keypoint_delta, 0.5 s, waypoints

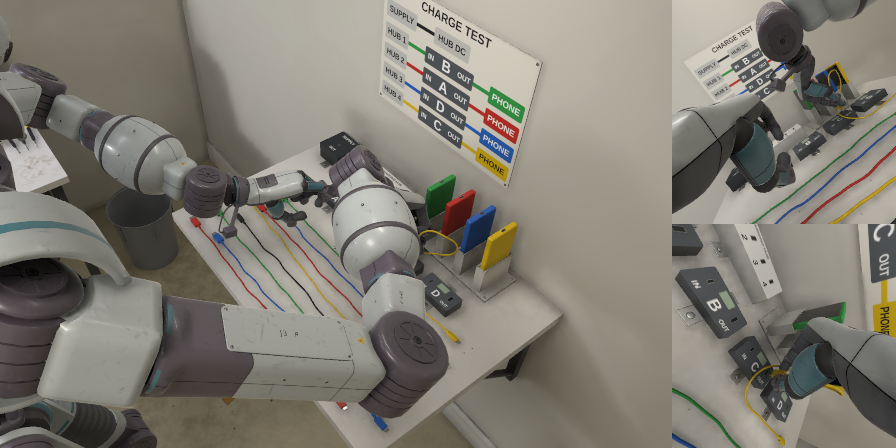R 170 1011 877, 29 83 -47, 70 15 70, 1, tips 28 42 153, 24 73 155, 9 54 83. L -55 981 966, 53 82 21, -77 57 -30, 13, tips 24 -35 133, 26 -82 135, 8 -54 93. Base. Camera 1882, 0 73 69, 100 0 0

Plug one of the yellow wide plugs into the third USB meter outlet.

R498499500504502504498500498t502518494i503482493m500500500 L499500501503498500496503498t500500500i500500500m500500500 B499500500
